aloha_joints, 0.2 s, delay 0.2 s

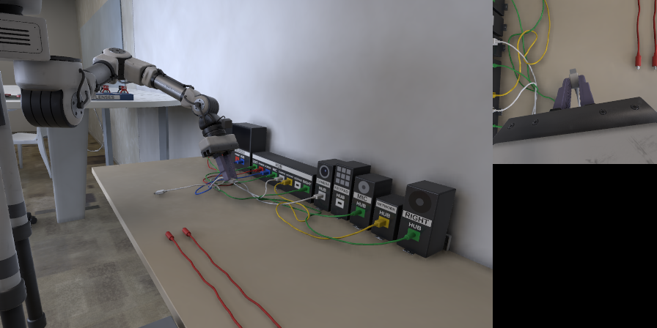R joints -60 109 101 126 -111 -40 21, 654 -119 113, 11 -51 -85, -97 -24 1, 16. Torso joints 611. Base. Camera 215 -871 380, 53 81 -25, 84 -54 4
[-1.050, 1.901, 1.770, 2.202, -1.942, -0.699, 0.361, 0.14, 0.611, 0.000, 0.000, 0.000]

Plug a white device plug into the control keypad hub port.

[-0.814, 2.012, 1.860, 2.188, -1.419, -0.608, -0.670, 0.00, 0.610, 0.000, 0.000, 0.000]
